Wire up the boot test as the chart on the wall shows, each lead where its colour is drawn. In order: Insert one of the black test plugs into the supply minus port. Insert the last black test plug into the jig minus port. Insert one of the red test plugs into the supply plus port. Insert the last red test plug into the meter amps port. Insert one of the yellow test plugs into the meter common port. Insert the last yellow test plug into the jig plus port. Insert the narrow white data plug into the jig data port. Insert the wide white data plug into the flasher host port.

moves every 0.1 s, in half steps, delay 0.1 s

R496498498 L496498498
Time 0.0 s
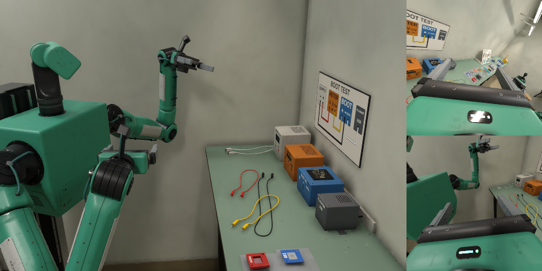C520 R452591473501507600600501498110e415671403 L499556595566506425431466436110e452643656

R496494498 L496494498
R496486498e500488500 L496484498e500486500
R498472499e499474502 L496470498e500474500
R496460498e499460502 L496458498e500462500
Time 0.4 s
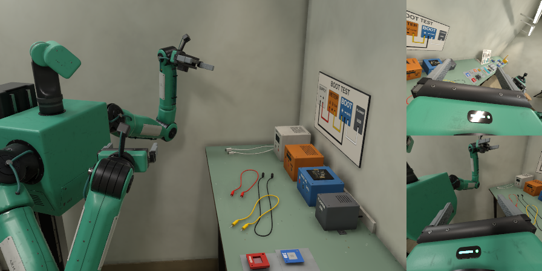C520 R452588473502507600600501498110e415668402 L499553595566506425431466436110e452639656

R496450500e504454500 L496450500e499452502
R496442498e508448497 L498442499e499444506
R498448499e505452498 L496448498e500448504
R498460499e498460499 L496458498e500460500
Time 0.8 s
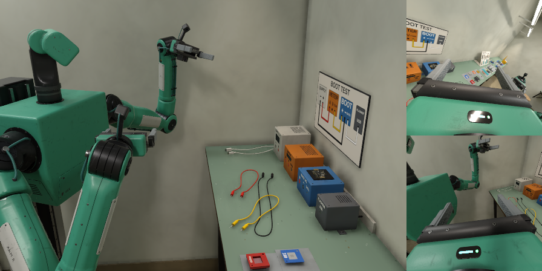C520 R452577473501507600600501498110e416658402 L499542595566506425431466436110e452629657

R496460498e497462501 L496460498e501462498
R496458498e499460502 L496456498e500460500
R496456498e501458503 L496454498e500458500
R496458498e499460502 L496456498e500460500
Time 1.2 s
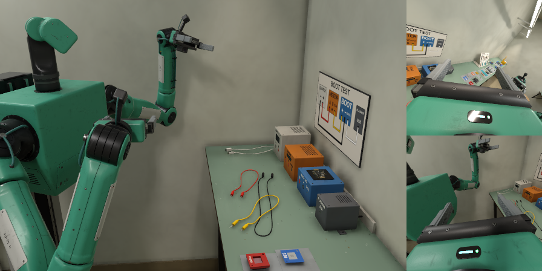C520 R452569473501507600600501498110e416649402 L499533595566506425431466436110e452620657

R496456498e500458500 L496456498e500458500
R496456498e500458500 L496456498e500458500
R496458498e499458502 L496458498e500460500
R496458498e499458502 L496456498e500460500
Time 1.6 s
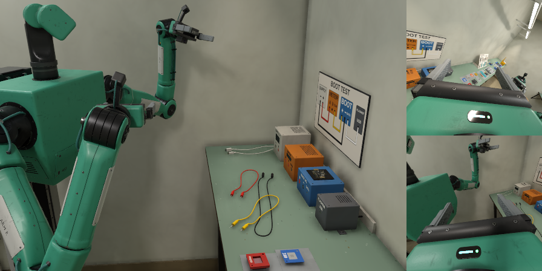C520 R452560473501507600600501498110e416640402 L499525595566506425431466436110e452611657

R496460500e497460501 L496458498e499462497
R496468500e491468504 L496468500e499472493
R496484498e494482503 L496482500e499486493
L496494498
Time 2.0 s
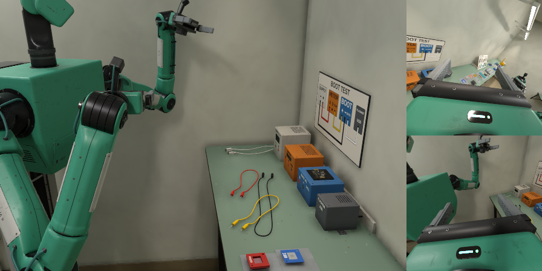C520 R452554473501507600600501498110e414634403 L499518595566506425431466436110e452605656

hold
R498496499
hold
hold
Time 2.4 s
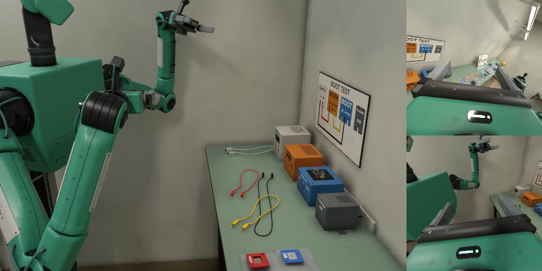C520 R452554473501507600600501498110e415634403 L499519595566506425431466436110e452605656

L495496497
L496496491498504499500
L497494480496508500500
L496494469490512502500
L494490456485518503500
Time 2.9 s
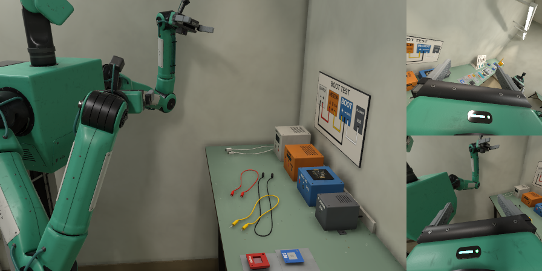C520 R452554473501507600600501498110e415634403 L499518592563505423429465439110e453606655

L490490445482524504500e503506495
L489486435477528506500e503506495
L486484432472532510500e506508492
L485482429466536514500e512512486
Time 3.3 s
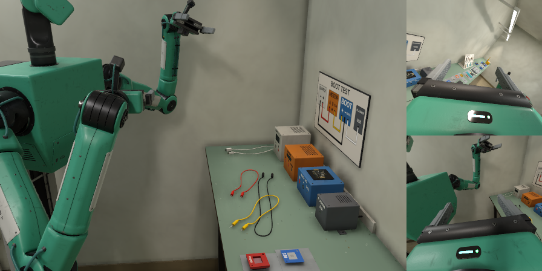C520 R452554473501507600600501498110e415634403 L498516581549495413421454459110e454607654

L485480426461540518500e513514484
L485476429458540523500e516514483
L489474435453540529500e514514482
L495474441449540537500e516518479
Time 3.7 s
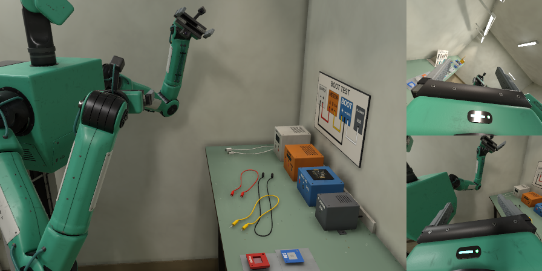C520 R452554473501507600600501498110e415634403 L496512566525474407424435497110e456610650

R496498498 L507478447447540545500e517518477
L523482451446540551500e519516476
L539492455446536560500e520516474
L556506457448532568500e520516474
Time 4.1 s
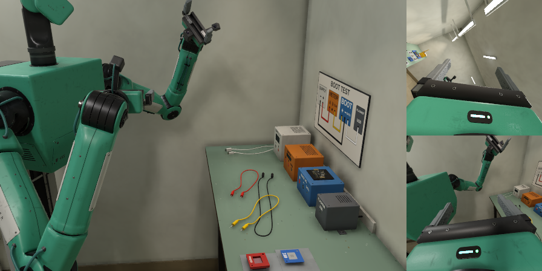C520 R452554473501507600600501498110e415634403 L500509556513445417456422544110e460613646

L571526456452528574500e518518474
L584550452455522580500
L591576444462518586500e516516474
L593604436467514589500e518514474
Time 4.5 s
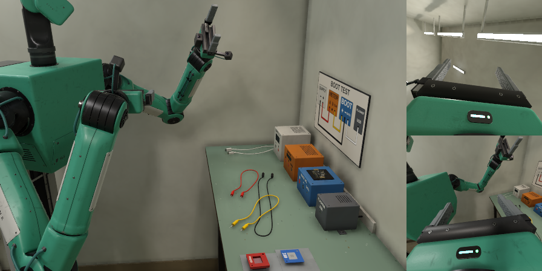C520 R452554473501507600600501498110e415634403 L517517546535432435509434575110e464616640

L586634428477510592500e518512474
L572658423485506594500e517510477
L553678421493502591500e517506477
L528692425501498589500e517506477
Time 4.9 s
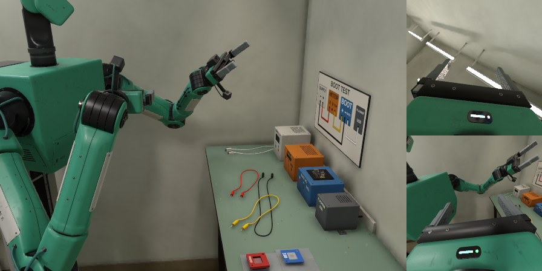C520 R452554473501507600600501498110e415634403 L535547531570457442548468582110e467620635

L503704429509498586500e515506476
L481702438516496581500e516504479
L460696452522496575500e516502479
L442682465525496568500e516502479
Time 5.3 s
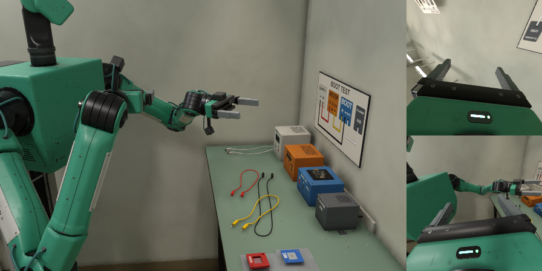C520 R452554473501507600600501498110e415634403 L535590517582508444557496582110e469622630

L431668477528496562500e515502481
L427648489530496554500e513502480
L424628498529496547500e512502481
L427608507527498539500e510502485
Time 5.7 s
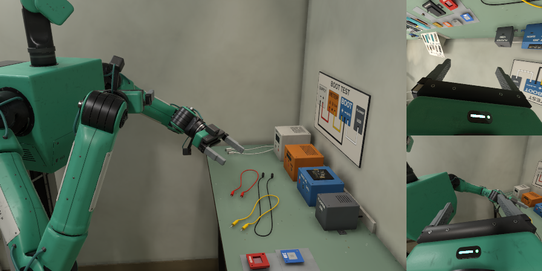C520 R452554473501507600600501498110e415634403 L521624513571552453554503584110e471623626

L435586511523498533500e509502487
L446566512520498526500e507502488
L458546512518500518500e506500489
L470530509511500513500e504500493
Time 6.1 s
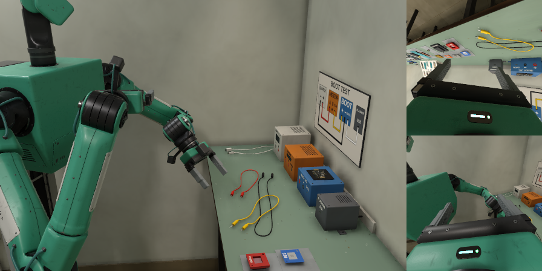C520 R452554473501507600600501498110e415634403 L508641516558573464552501586110e472623625

L484514505505500507500
hold
hold
L498498499
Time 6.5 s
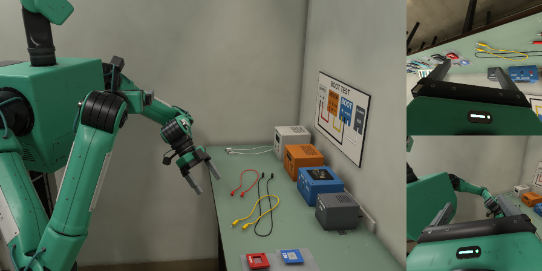C520 R452554473501507600600501498110e415634403 L505644517555577466552500586110e472623624

hold
B501500503
B505501513
B511503528
B517504545
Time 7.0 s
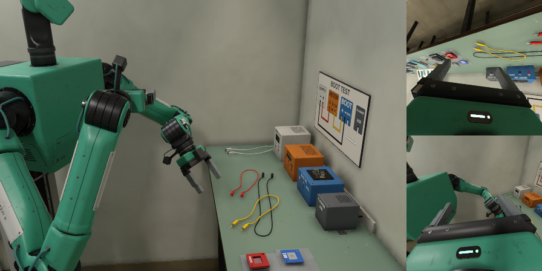C520 R455554476498507600600501502110e421634404 L507644521556576469548500588110e471623628

L505502503500500500500 B522506557
L501500503 B525507567
B526507570
B525507569
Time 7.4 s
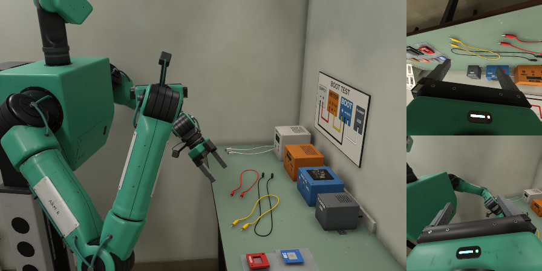C520 R474554492479507598598501521110e452634415 L516645547561577480532500595110e460623644

B524507564
B521506556
B516504542
B509502525
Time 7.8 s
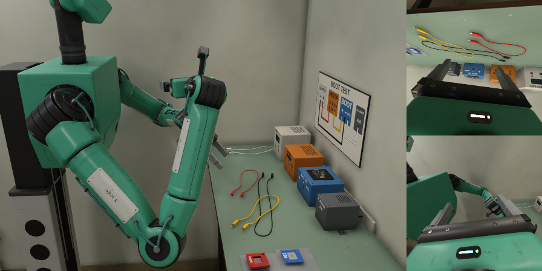C520 R486554510464507593593501536110e478634430 L519645570563577490516500599110e448623657

hold
hold
hold
hold
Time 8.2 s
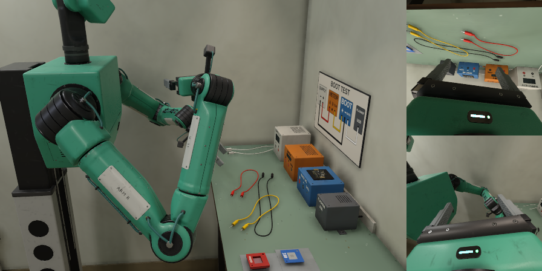C520 R486554511462507592593501538110e480634432 L518644572564576491514500599110e446623658

hold
hold
hold
hold
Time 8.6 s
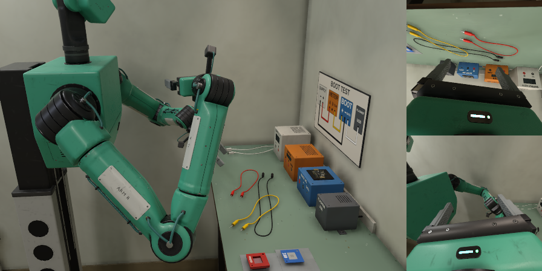C520 R487554511462507592593501538110e480634432 L519645572564577491514500599110e446623658

Le495510494
Le482538478
L499498498e470562463
Le464570452
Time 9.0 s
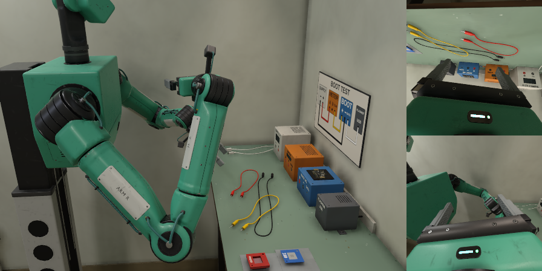C520 R487554511462507592593501538110e480634432 L519644572563577490514500599110e443630654

Le460572445
L498498501e461570439
L500498500e463568432
Le462566425
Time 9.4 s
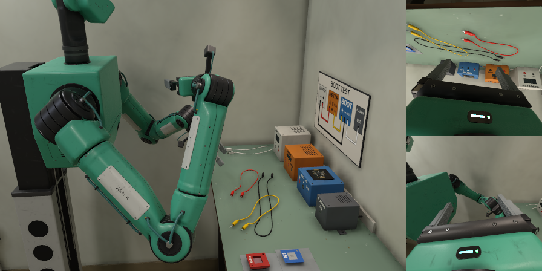C520 R487554511462507592593501538110e480634432 L519644572563577490515500599110e435644642

L500498500500498497500e463562419
Le463558414
Le468552410
L498498501e479532437
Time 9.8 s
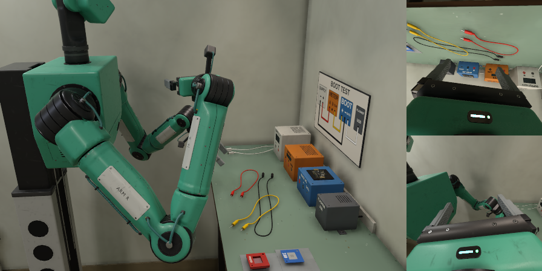C520 R487554511462507592593501538110e480634432 L519645572564576490515501599110e427657625

hold
hold
hold
L508500506500490500460
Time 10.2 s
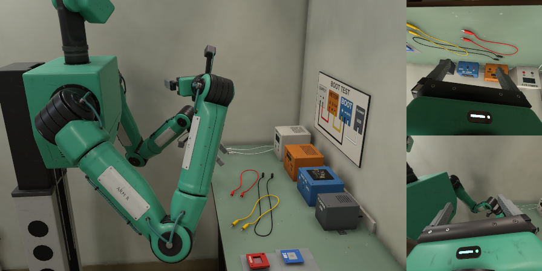C520 R487554511462507592593501538110e480634432 L519645572564576490514500599110e425658622

L521504514500480500460
L535508521500472500460
L543510527500464500460
L547510529500460500469
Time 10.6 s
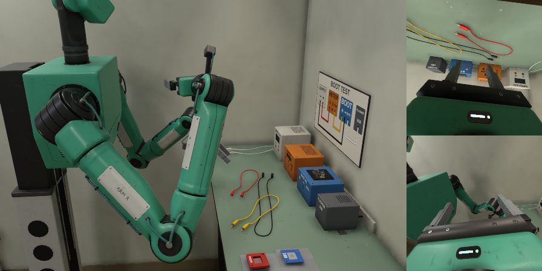C520 R487554511462507592593501538110e480634432 L526646576564576503495500600039e429659616

L544510529502460499500
L544510529500460497500
L544510529500460497500
L545510530502460499500
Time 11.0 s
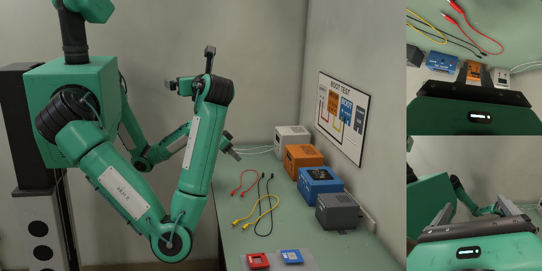C520 R487554511462507592593501538110e480634432 L535649582561576522466500594029e436659608

L542510530500460500500
L541510528500462500500
L541510528502462499500
L542510530502460499500e547482472
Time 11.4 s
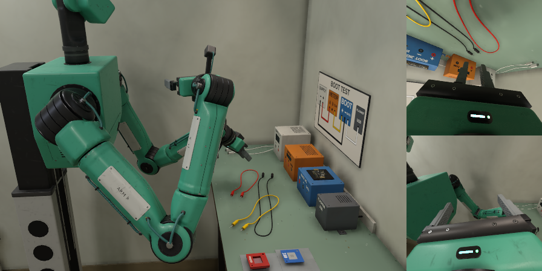C520 R487554511462507592593501538110e480634432 L545652588553576539441499581029e444658600

L543510527500460497500
L541510528499460498500
L540512527500460500500
L540512527502462499500
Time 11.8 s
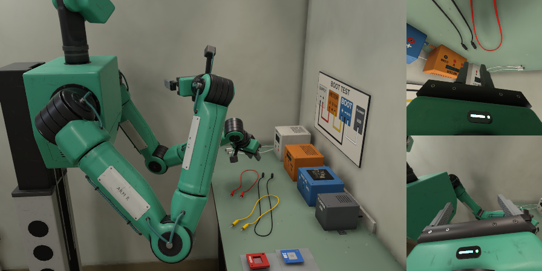C520 R487554511462507592593501538110e480634432 L554655594539575553420500560029e454653593

L539516525502462499500
L536520525500462500500
L535524523500462500500
L525526518502466499500
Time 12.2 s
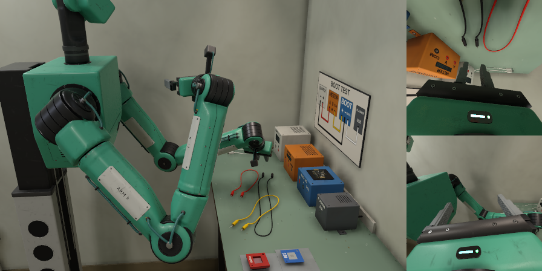C520 R487554511462507592593501538110e480634432 L562659600522575563406499534029e464646587

L516526513500472497500
L506528508499482498500
L503526503499492498500
L498516501500498500500
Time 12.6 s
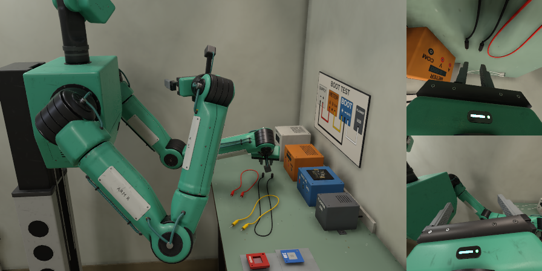C520 R487554511462507592593501538110e480634432 L565666601513574566402500520029e468643584

hold
hold
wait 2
L497496503
hold
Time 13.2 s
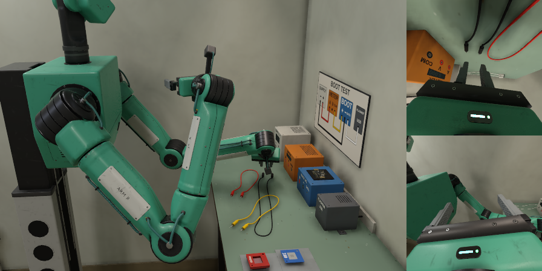C520 R487554511462507592593501538110e480634432 L565666601513574566402499520029e468643584

hold
L497498503
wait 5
L512514498500498500500
L525532495499496498500
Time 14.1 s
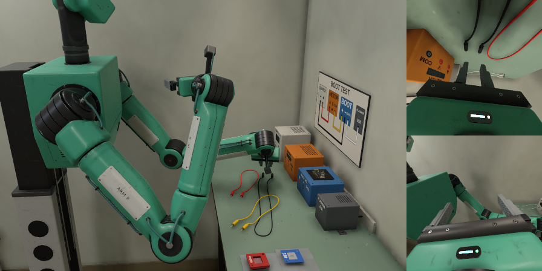C520 R487554511462507592593501538110e480634432 L565666602513574566402499520029e469643583

L531538493499496498500
L528538493499496498500
L517532496
L504526499
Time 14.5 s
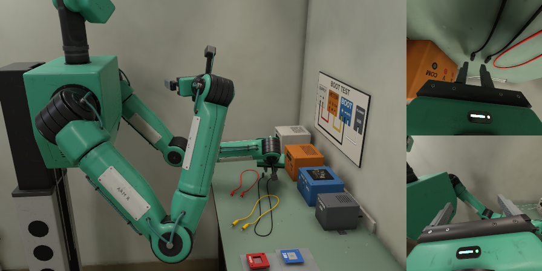C520 R487554511462507592593501538110e480634432 L571675600511574566401500517029e474638581

L498516501
L498508501
L498502501
hold
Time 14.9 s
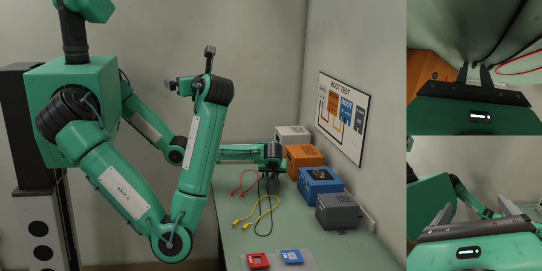C520 R487554511462507592593501538110e480634432 L571678600512574566401500517029e473638580

L497498503500500500471
hold
hold
hold
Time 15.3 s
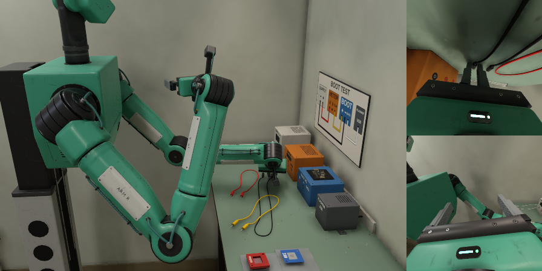C520 R487554511462507592593501538110e480634432 L571678600511574566401500517010e473638581

hold
hold
hold
L498478501500504500500
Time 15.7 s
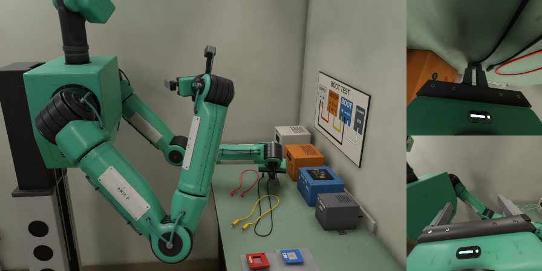C520 R487554511462507592593501538110e480634432 L571678600511574566401500517010e473638581

L500456503500508500500
L500442513500520500500e492510528
L499444524500530500500e481518544
L497456541500534500500
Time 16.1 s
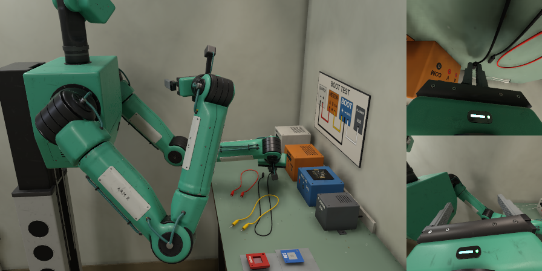C520 R487554511462507592593501538110e480634432 L572669602518574564404500527010e471641586

L499466552500536500500
L498480561503536500500
L498488564503536500500
L498496564500536500500
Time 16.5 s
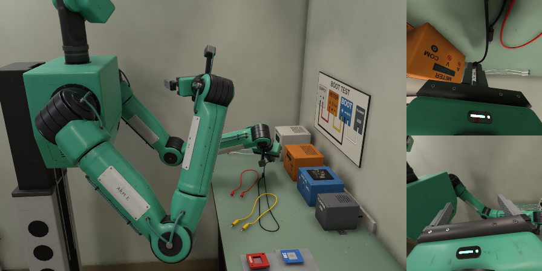C520 R487554511462507592593501538110e480634432 L572663613534574558414500551010e464646598

L498498564500538500500
L498500564500536500500
L497502562500536500500
L497500562500536500500
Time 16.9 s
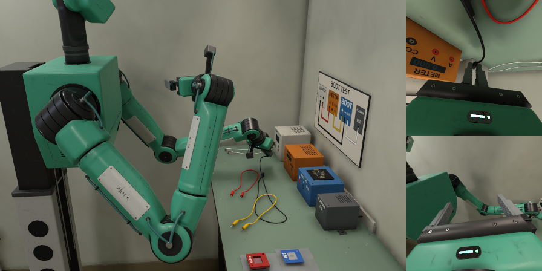C520 R487554511462507592593501538110e480634432 L572663626548575546431500572010e456648612

L497500562500536500500
L497500562500536500500
L495502561500536500500e470484574
L495500561502536499500
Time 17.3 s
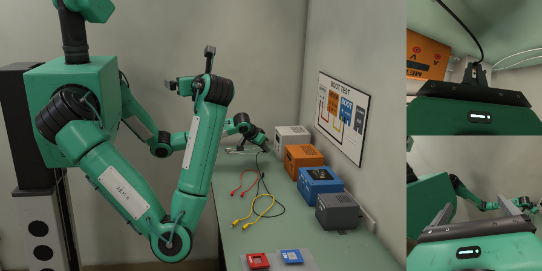C520 R487554511462507592593501538110e480634432 L571663639559575532453500588010e449646627

L497502562500538500500
L500506560500538500500
L506506557500536500500
L511508545500530500500
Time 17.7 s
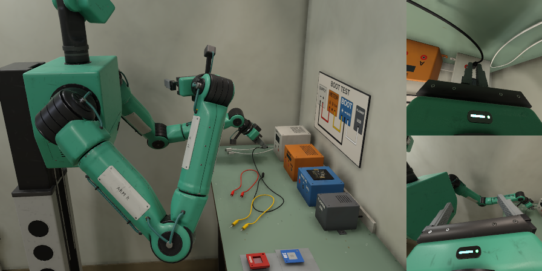C520 R487554511462507592593501538110e480634432 L571664652565575515479500598010e445641641

L517510533500522500500
L518512516502512499500
L517508505502506499500
L509504498
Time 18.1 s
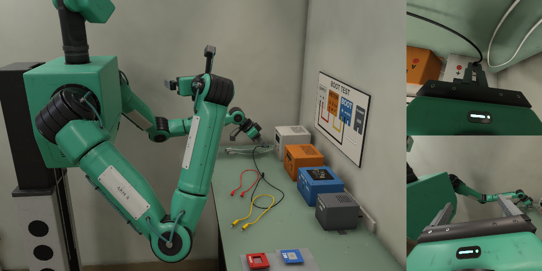C520 R487554511462507592593501538110e480634432 L575667658567574505493500600010e448637643

L503500497
hold
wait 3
L497496497
hold
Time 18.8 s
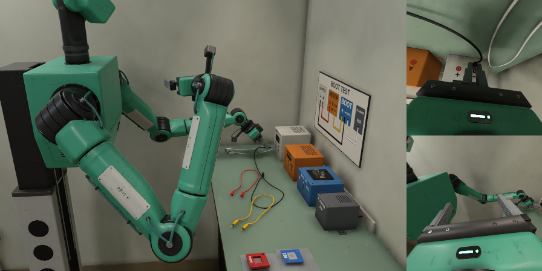C520 R487554511462507592593501538110e480634432 L576668658567574505493500600010e448637643

hold
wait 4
L500498500
L503498503
L505498506
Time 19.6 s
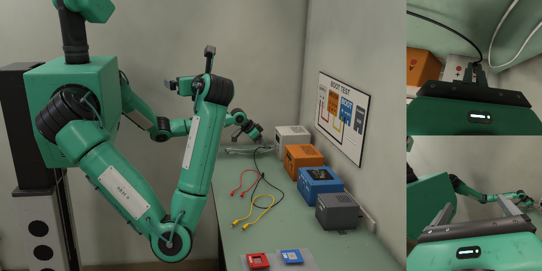C520 R487554511462507592593501538110e480634432 L577668658567574505493500600010e449637643

L506498508
L506496508
L506496508
L507496505
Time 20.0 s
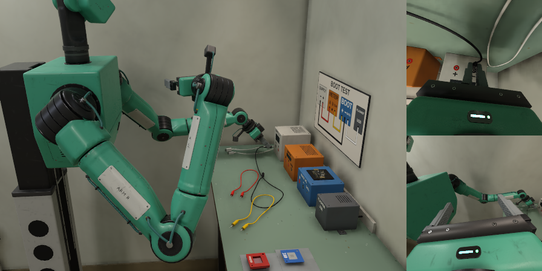C520 R487554511462507592593501538110e480634432 L578668660567574505493500600010e450636643

L507496502
L508498501
L510498500
L512496498
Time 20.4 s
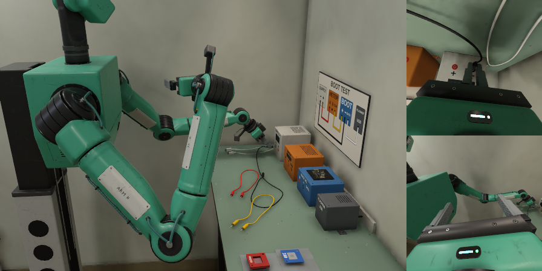C520 R486554511462507592593501538110e480634432 L580668660567574505493500600010e452635642

L514498499
L513498500
L513498500
L516498500
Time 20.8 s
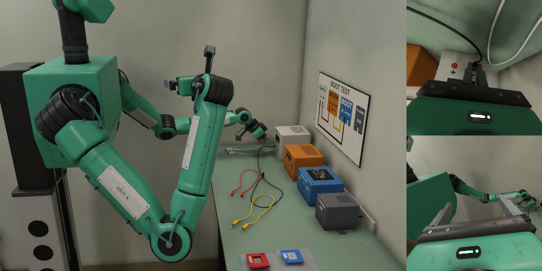C520 R486554511462507592593501538110e480634432 L582668661566575505493500600010e455634641

L520498499
L524498501
L527498501
L527498501
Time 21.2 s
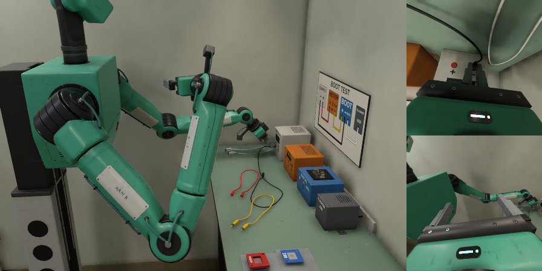C520 R486554511462507592593501538110e480634432 L583668661565576504493500600010e457632641

L500500500500500500500
L500500500500500497500
hold
hold
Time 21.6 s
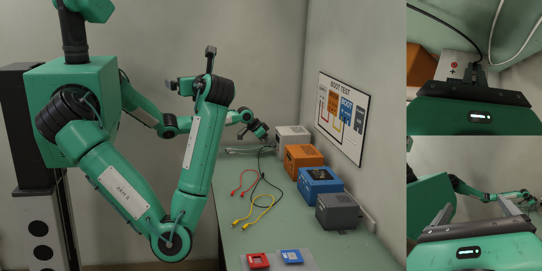C520 R487554511462507592593501538110e480634432 L583668661565576504493500600010e457633641

L503500497500500497500
hold
L503498497502500496500
L500498497
